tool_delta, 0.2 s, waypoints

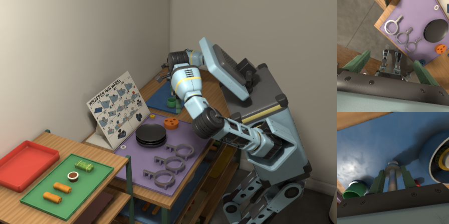R 37 1309 2348, 0 100 -1, 44 1 90, 40. L 41 927 1527, 0 100 0, -7 0 100, 110. Base. Camera 2193, 0 54 84, 100 0 0

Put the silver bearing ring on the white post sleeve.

R500499500500500500461 L500500500 B500500500
